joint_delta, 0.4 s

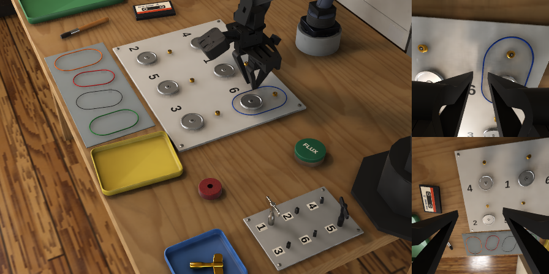R joints 58 17 80 -2 84 55, 296 -99 148, 1 -3 -100, -7 100 -3, 66. L joints 67 16 108 -1 55 74, 214 111 20, 1 -1 -100, -12 99 -1, 22. Camera 591 932 708, -23 -69 -68, -94 33 -2

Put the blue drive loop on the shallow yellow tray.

L495507507501486493500
